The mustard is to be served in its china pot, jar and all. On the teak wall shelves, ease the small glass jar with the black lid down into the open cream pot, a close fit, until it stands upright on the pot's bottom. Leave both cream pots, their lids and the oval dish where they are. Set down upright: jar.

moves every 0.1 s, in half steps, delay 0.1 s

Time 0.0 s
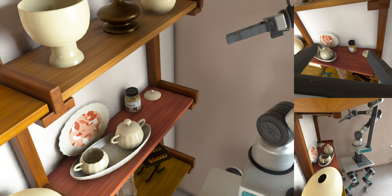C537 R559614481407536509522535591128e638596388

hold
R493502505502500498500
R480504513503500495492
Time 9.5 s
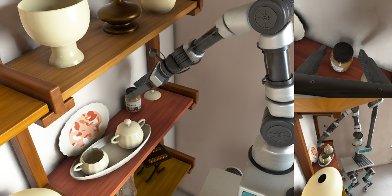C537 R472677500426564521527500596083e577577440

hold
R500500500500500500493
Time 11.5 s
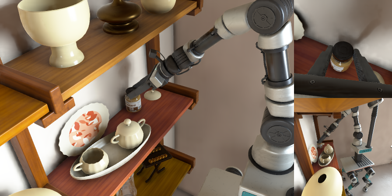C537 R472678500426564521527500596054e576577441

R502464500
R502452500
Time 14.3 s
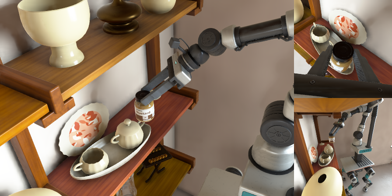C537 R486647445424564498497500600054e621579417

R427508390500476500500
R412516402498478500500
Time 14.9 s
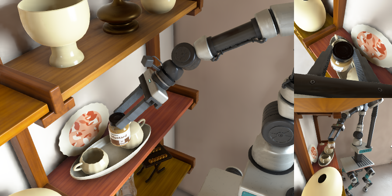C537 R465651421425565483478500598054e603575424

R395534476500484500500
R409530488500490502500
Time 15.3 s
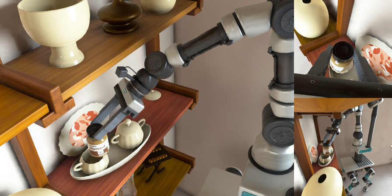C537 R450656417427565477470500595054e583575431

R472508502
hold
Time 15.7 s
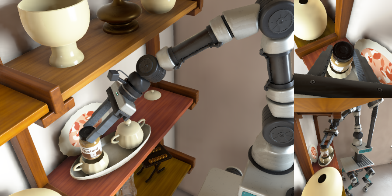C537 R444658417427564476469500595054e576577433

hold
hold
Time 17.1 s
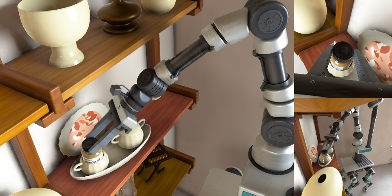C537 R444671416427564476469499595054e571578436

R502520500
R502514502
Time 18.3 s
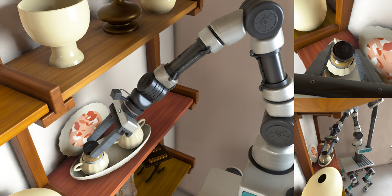C537 R444674417427564476469500595071e569579438

hold
hold
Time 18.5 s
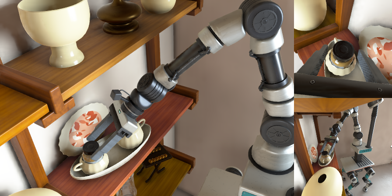C537 R444674416427564476469500595078e569579438

R500498500
R506486501
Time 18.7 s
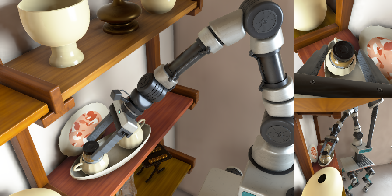C537 R444674416427564476469500595078e569579438

R515472504500500500506
R531454507
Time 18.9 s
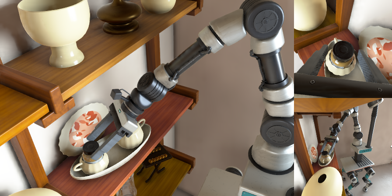C537 R444673417427564476469500595078e569579438

R548442509500500500531
R570438506
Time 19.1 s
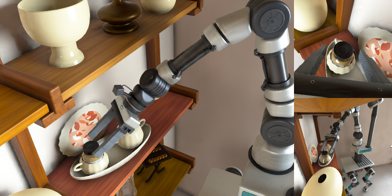C537 R447669417427564476469500595095e572578436

R587442499500500500523
R593454488
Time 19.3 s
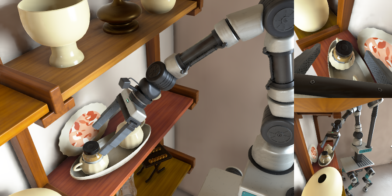C537 R453664418427564476469500595125e579576433

R588468479
R569482475
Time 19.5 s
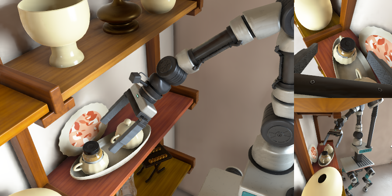C537 R459661417427564476469500595128e589575429

R549490478
R528496486
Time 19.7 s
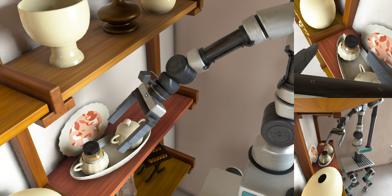C537 R466659415427564476469500595128e596574426

hold
hold
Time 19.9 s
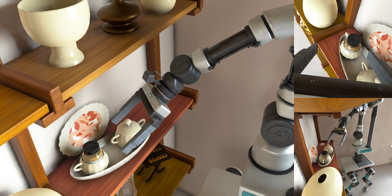C537 R468658414427564476469500595128e599575425

hold
hold
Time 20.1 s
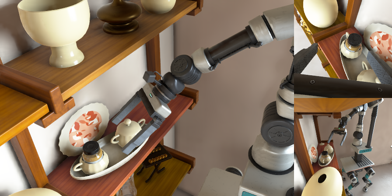C537 R469658413427564476469500595128e600575425

hold
hold
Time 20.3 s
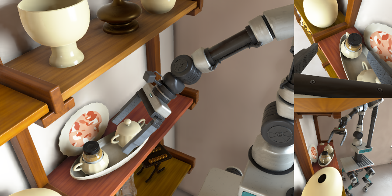C537 R469658413427564476469500595128e600575425

hold
hold
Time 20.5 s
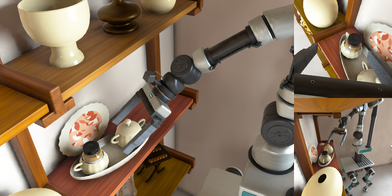C537 R469658413427564476469500595128e600575425

hold
hold
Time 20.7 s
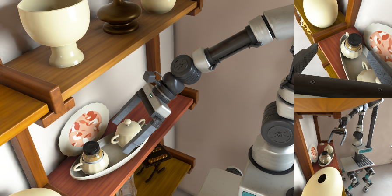C537 R469658413427564476469500595128e600575425

hold
hold
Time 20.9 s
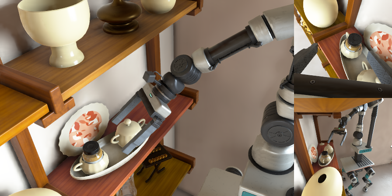C537 R469658413427564476469500595128e600575425

hold
hold
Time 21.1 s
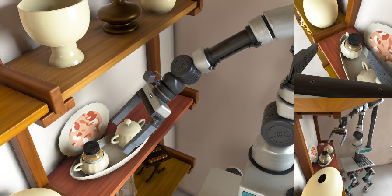C537 R469658413427564476469500595128e600575425

hold
hold
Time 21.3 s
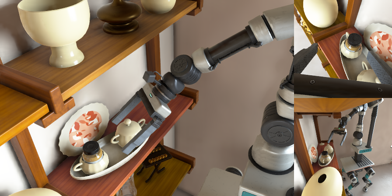C537 R469658413427564476469500595128e600575425

done
